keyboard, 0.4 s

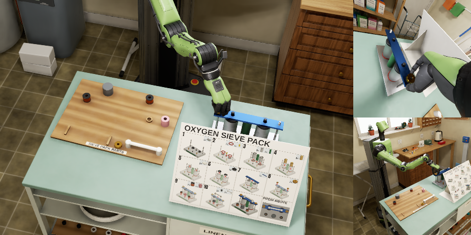R 215 1348 1143, 0 100 0, 50 0 -87, 20, tips 13 23 125, 18 70 126, 7 45 70, -10 42 62. Base. Camera 1500, 3 78 63, 100 -4 0

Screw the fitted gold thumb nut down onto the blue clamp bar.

> f1 x20 thumb -4 13 -1 index 5 -13 -2
